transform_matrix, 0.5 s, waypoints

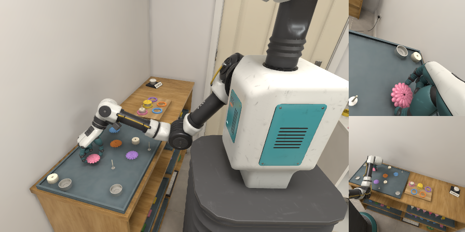R 553 -220 49, 1 0 -100, 75 66 1, 33, tips 15 13 125, 15 78 126, 7 44 67, -10 41 60, -22 40 54. Base. Camera 234 415 650, -3 -85 -52, -100 1 4
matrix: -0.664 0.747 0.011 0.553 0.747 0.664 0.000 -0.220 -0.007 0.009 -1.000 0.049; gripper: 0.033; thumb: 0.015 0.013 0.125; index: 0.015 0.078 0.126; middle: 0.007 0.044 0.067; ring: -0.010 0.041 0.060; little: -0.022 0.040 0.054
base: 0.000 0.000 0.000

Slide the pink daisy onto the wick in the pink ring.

matrix: -0.589 0.808 0.011 0.514 0.808 0.589 0.000 -0.329 -0.006 0.009 -1.000 0.086; gripper: 0.018; thumb: 0.015 0.019 0.124; index: 0.015 0.072 0.125; ring: -0.010 0.041 0.059; little: -0.021 0.040 0.054
